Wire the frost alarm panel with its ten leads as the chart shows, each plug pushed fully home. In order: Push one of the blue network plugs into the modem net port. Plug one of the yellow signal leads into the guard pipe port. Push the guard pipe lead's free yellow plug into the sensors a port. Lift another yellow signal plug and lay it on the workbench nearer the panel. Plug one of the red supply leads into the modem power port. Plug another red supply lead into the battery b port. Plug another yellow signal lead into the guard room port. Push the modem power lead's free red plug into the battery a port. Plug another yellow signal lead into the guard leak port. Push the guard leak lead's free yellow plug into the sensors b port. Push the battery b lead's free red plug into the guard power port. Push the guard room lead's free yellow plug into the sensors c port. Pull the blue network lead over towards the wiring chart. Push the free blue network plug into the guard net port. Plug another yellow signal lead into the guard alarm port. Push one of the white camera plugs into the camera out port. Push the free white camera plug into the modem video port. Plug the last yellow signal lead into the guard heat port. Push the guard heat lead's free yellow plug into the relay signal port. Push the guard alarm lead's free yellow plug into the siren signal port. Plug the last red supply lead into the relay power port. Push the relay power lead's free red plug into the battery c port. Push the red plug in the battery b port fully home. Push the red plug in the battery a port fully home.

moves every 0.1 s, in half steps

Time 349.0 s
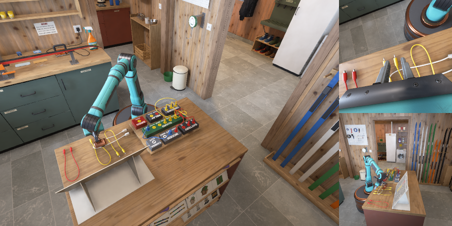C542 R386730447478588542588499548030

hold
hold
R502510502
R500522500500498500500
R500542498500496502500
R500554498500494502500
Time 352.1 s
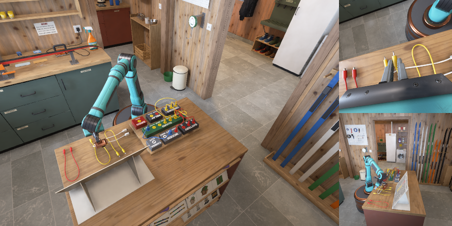C542 R386730447476588542586500551012

R490456522484508491500
R478444541470516486500
R466434560455524479500
R451430578439532474500
R441424588425538473500
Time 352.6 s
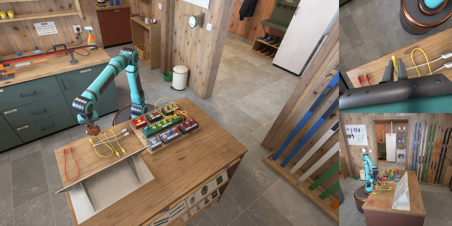C542 R380719457493598519593500538012

R438414585417540475500
R440398576414542479500
R445376559415540483500
R448358546418540489500
R452344535421538494500
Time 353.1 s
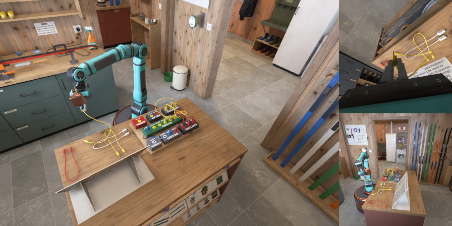C542 R368696470504592461600500510012

R454336526422536498500
R459330517427532501500
R465328507429528505500
R472326496438522505500
R482328483446516505500
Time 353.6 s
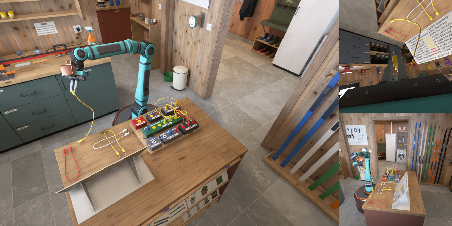C542 R361666472493566425600500490012

R489326470452510506500
R495328458458504507500
R498328453460500506500
R500332453462500506500
R502348459464500505500
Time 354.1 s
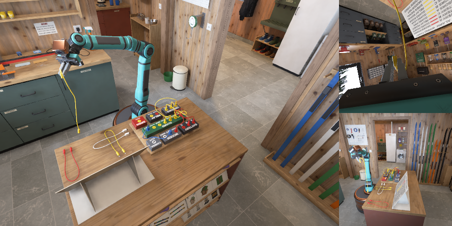C542 R359628463487539409599500486012

R503368465470500504500
R502402473477498505500
R502430481484498503500
R502460489490498502500
hold
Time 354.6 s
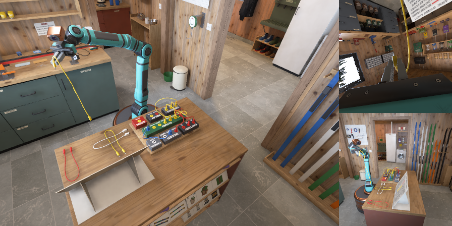C542 R359611459487526404599500487012

hold
R502496502
hold
hold
hold
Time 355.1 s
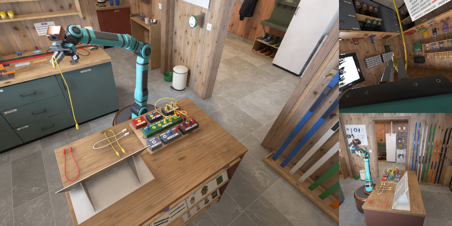C542 R359611458487526404599500487012

hold
hold
hold
hold
hold
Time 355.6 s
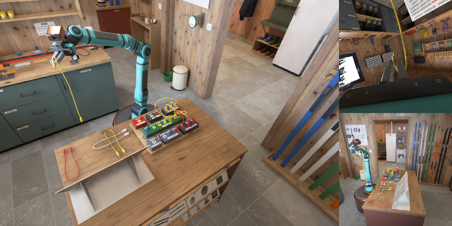C542 R359611458487526404599500487012

hold
hold
hold
hold
hold
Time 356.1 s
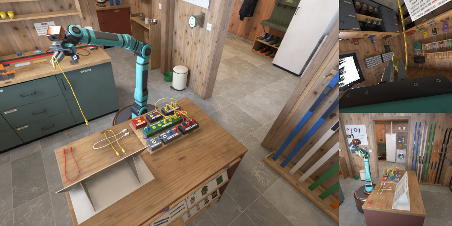C542 R359611458487526404599500487012

hold
hold
hold
hold
hold
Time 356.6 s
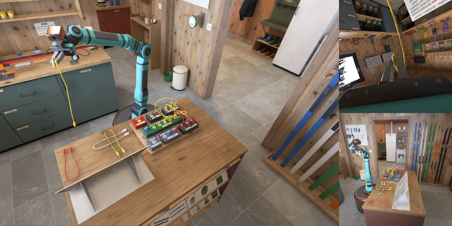C542 R359611458487526404599500487012

hold
hold
hold
hold
hold
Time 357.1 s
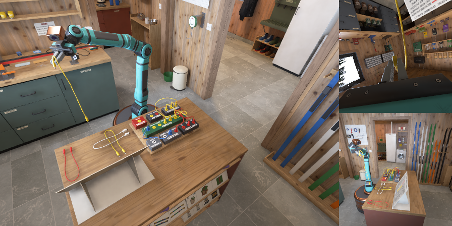C542 R359611458487526404599500487012

hold
hold
hold
hold
hold
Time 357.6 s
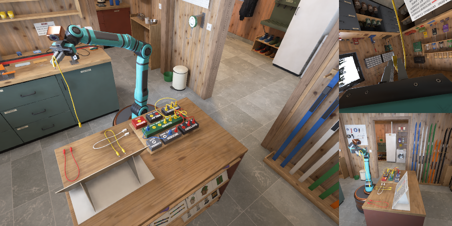C542 R359611458487526404599500487012

hold
hold
hold
hold
hold
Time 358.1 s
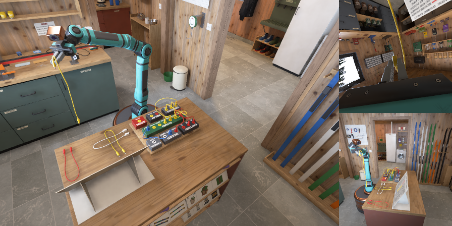C542 R359611458487526404599500487012

hold
hold
hold
hold
hold
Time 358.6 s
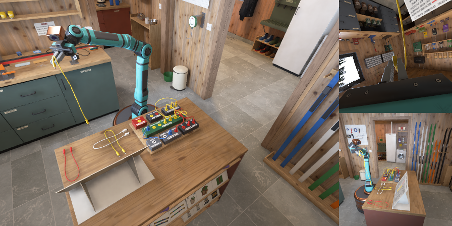C542 R359611458487526404599500487012

hold
hold
hold
hold
hold
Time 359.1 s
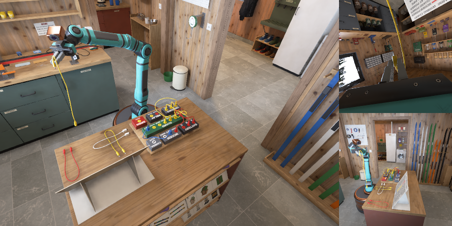C542 R359611458487526404599500487012

hold
hold
hold
hold
hold
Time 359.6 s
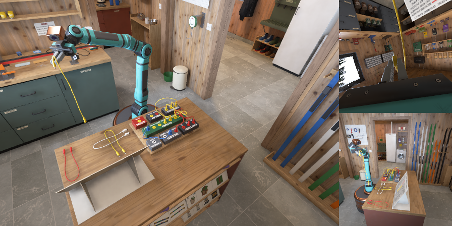C542 R359611458487526404599500487012

hold
hold
hold
hold
hold
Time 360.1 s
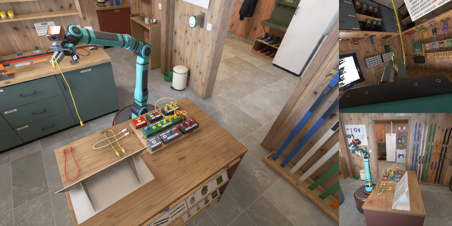C542 R359611458487526404599500487012

hold
hold
hold
hold
hold
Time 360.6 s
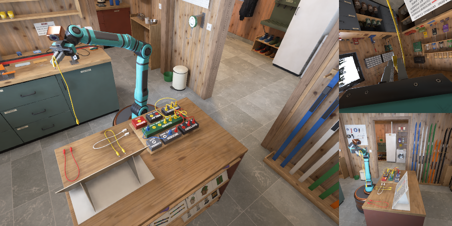C542 R359611458487526404599500487012

hold
hold
hold
hold
hold
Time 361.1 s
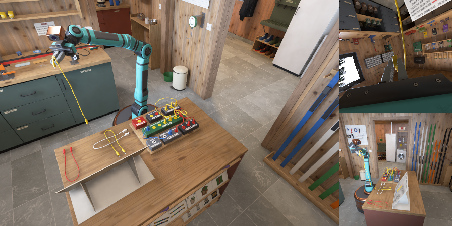C542 R359611458487526404599500487012

hold
hold
hold
hold
hold
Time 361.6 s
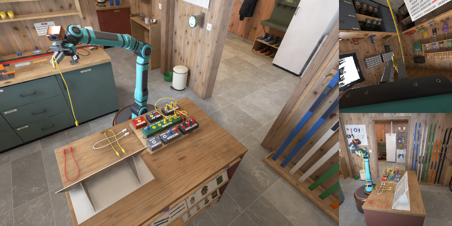C542 R359611458487526404599500487012

hold
hold
hold
hold
hold
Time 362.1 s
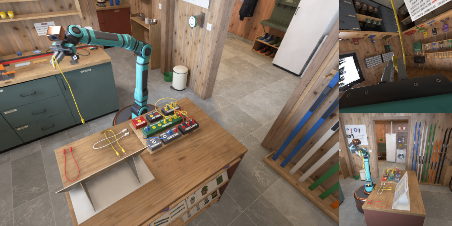C542 R359611458487526404599500487012

hold
hold
hold
hold
hold
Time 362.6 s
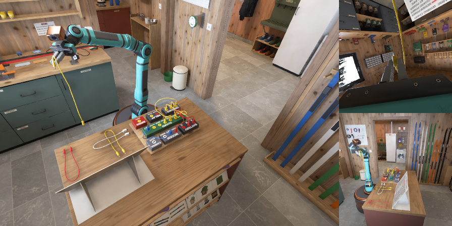C542 R359611458487526404599500487012

hold
hold
hold
hold
hold
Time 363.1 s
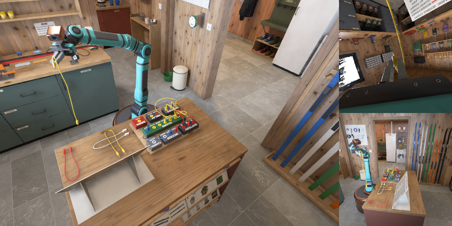C542 R359611458487526404599500487012

hold
hold
hold
hold
hold
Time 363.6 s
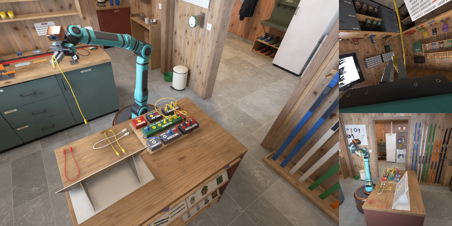C542 R359611458487526404599500487012

hold
hold
hold
hold
hold
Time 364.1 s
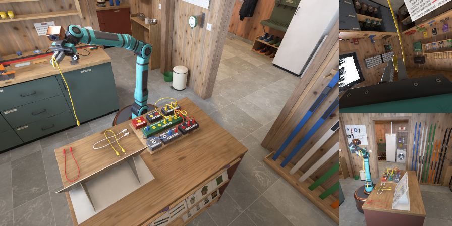C542 R359611458487526404599500487012

hold
hold
hold
hold
hold
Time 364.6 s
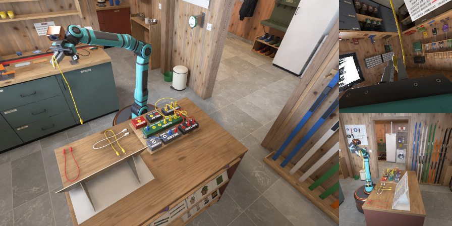C542 R359611458487526404599500487012

hold
hold
hold
hold
hold
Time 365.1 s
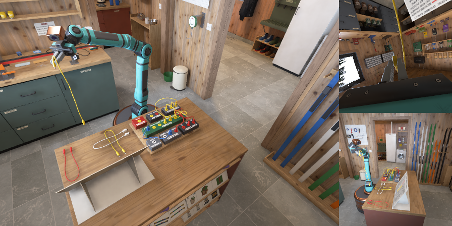C542 R359611458487526404599500487012

hold
hold
hold
hold
hold
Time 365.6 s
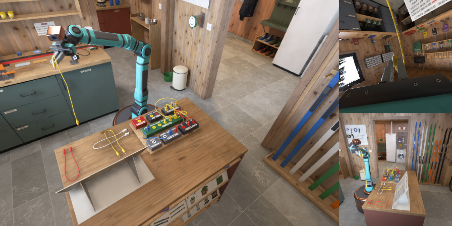C542 R359611458487526404599500487012

hold
hold
hold
hold
hold
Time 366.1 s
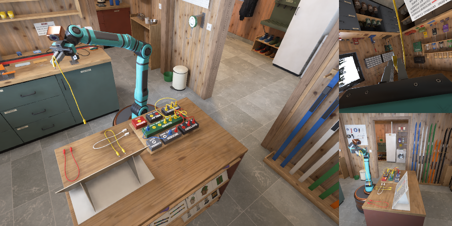C542 R359611458487526404599500487012

hold
hold
hold
hold
hold
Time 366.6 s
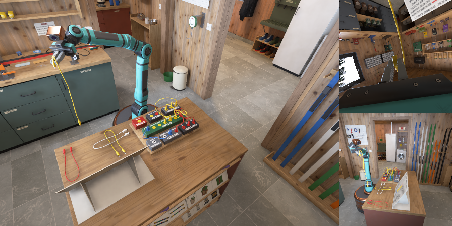C542 R359611458487526404599500487012

hold
hold
hold
hold
hold
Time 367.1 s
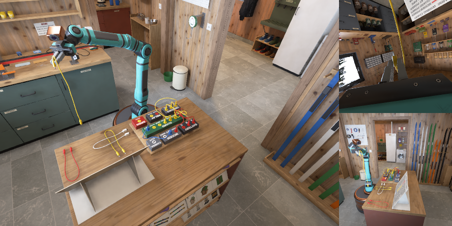C542 R359611458487526404599500487012

hold
hold
hold
hold
hold
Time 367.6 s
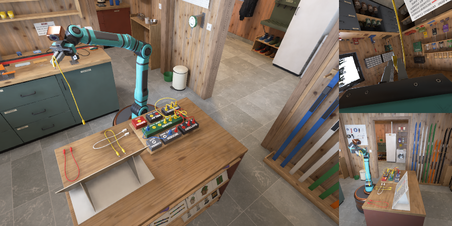C542 R359611458487526404599500487012

hold
hold
hold
hold
hold
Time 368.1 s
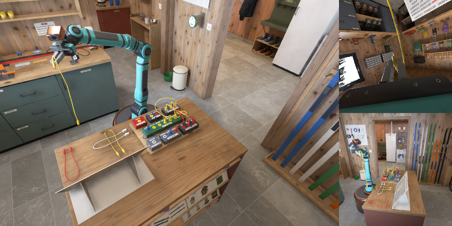C542 R359611458487526404599500487012

R500490502
R502484502
R509478494
R517476482498498500500
R533484460496496501500
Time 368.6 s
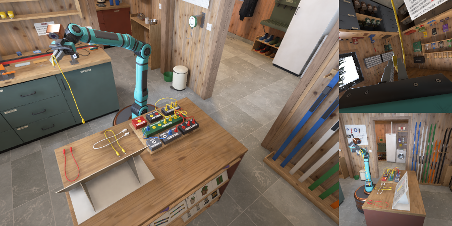C542 R361608456488526404599500487012

R546496439494492501500
R566518415492488500500
R577536398492486500500
R586550386490484500500
R592556383490484500500
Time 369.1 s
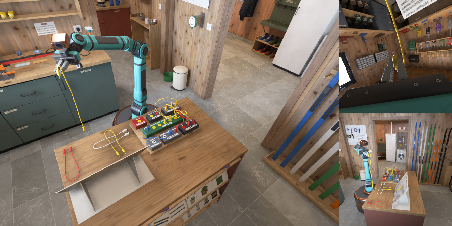C542 R374614437495521402600500495012

R590564385490484500500
R587572390492486500500
R578586396494488499500
R572594405
R559594422
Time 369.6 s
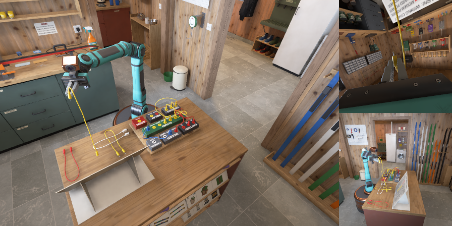C542 R391630415503516401600500503012

R548588437498498500500
R536568458
R525548472
R513526485
R507510494
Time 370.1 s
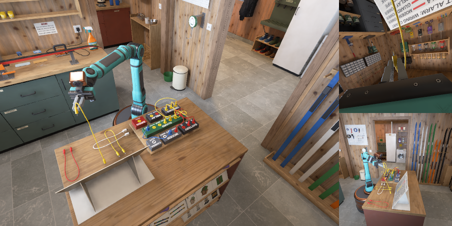C542 R397642407504515401600500504012

hold
hold
hold
hold
hold
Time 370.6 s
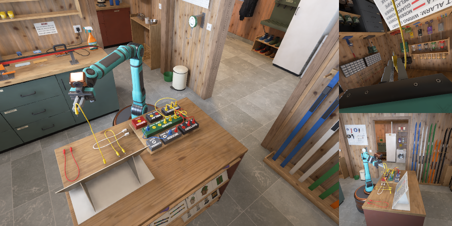C542 R397643406504515401600500504012

R503506505
R506518507
R510538510
R515558511
R522580516
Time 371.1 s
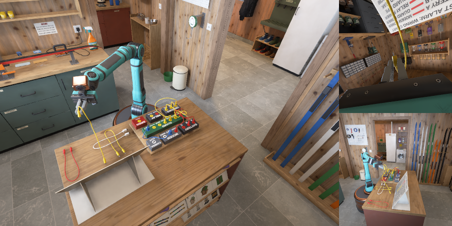C542 R398648407504515401600500504012

R530596524502498500500
R543598538506494501500
R556588554513488501500
R574572570516482501500
R591556585521476502500
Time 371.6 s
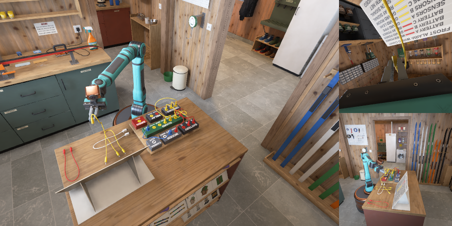C542 R408668417510521403599500510012

R612542595523470503500
R629532599524468505500
R641530597524468505500
R647532594519468504500
R650536589517468505500
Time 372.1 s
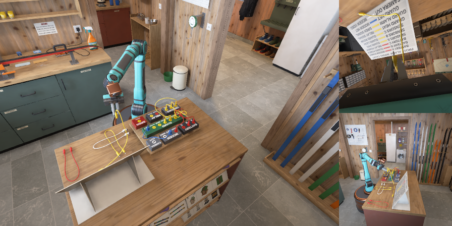C542 R435675436528536411595501531012

R654538588515470505500
R653542586515470505500
R649548585513472505500
R638560581513472503500
R626574576511474504500
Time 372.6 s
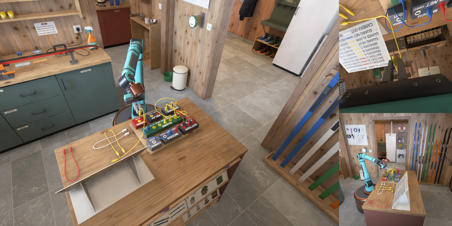C542 R465686453543545422588501548012

R609592569509476504500
R590608561507480505500
R570616551507484503500
R551616540504488501500
R534600527504492501500
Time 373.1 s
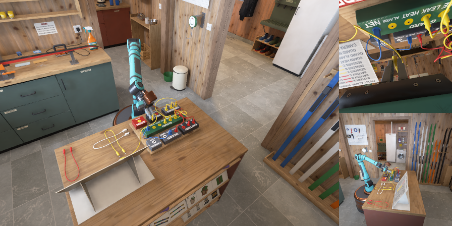C542 R481708463551549429581500558012

R520582518
R508556511
R503536505500498500500
R500518502
R500508502
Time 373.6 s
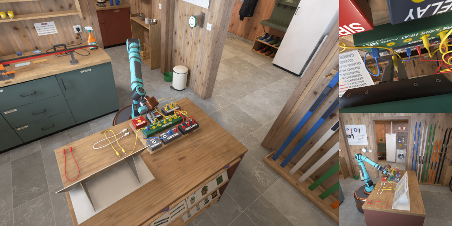C542 R483718465552550431580500560012

R498502502
R498500502
hold
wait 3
R496502501
R494506501498500498500
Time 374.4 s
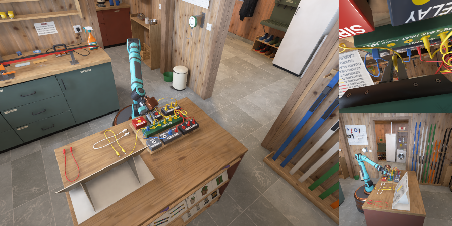C542 R482719465552550431580500560012

R494510501
R496510501
R498512500
R500512502
R500514502
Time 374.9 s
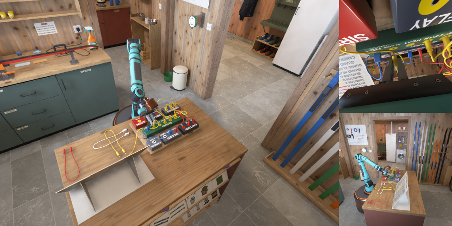C542 R482722464552549430580500560012

R500512502
R498512502
R498512502
R499514504
R499518504502500502500
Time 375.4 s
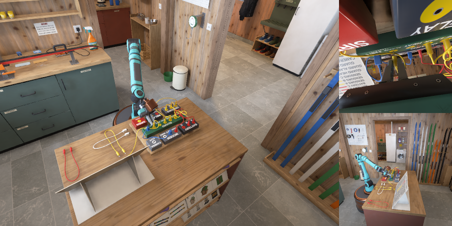C542 R482723465553548430580500560012

R498524502
R500520500
R498518500
R500520500
R500524500
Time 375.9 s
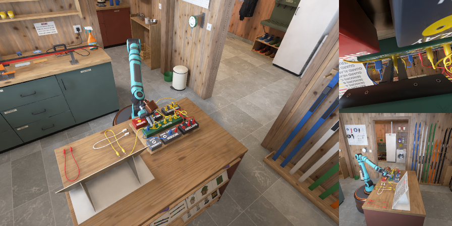C542 R482727465553548430580500560012

R500522500
hold
R500498500502500502500
hold
hold
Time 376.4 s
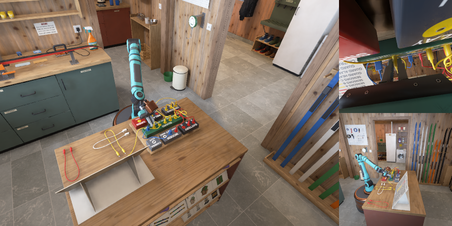C542 R482727465553549430580500560012

hold
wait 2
R498500500
hold
hold
R498500500502502502500
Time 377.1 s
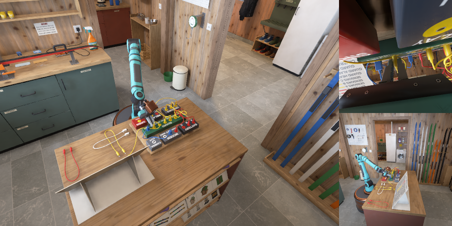C542 R482727465553548430580500560012

hold
hold
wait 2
R498498500
R498498500500500500512
hold
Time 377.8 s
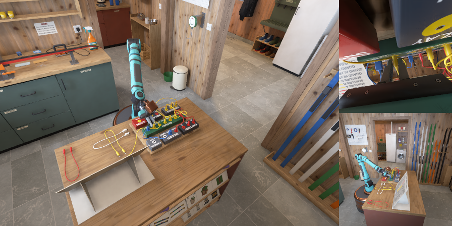C542 R482727465552549430580499560023

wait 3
R500498502
hold
R497496507
R494490511
R489478517
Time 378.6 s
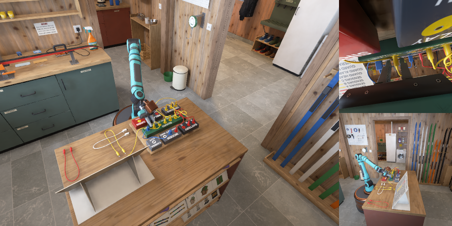C542 R482726465552549430580499560024

R486466521
R483446524500500502500
R479428525503502504500
R477410517512508508500
R473400510519514514506
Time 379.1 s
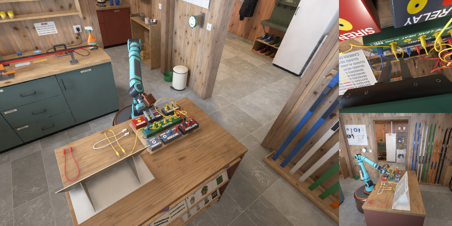C542 R478714469550553431581499558024

R469400500531522520500
R464406495538528525500
R455414489549536527500
R440422486559546528500
R421436484569556528500
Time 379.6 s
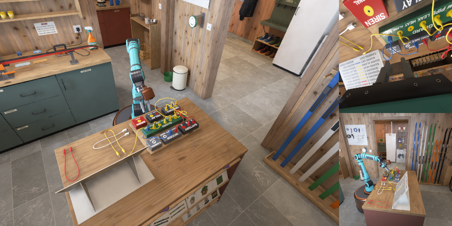C542 R471697468528576441591499542030

R406456481575564525500
R395482479577570516500
R387508479575574509500
R388532481574576501500
R394556481572578493500
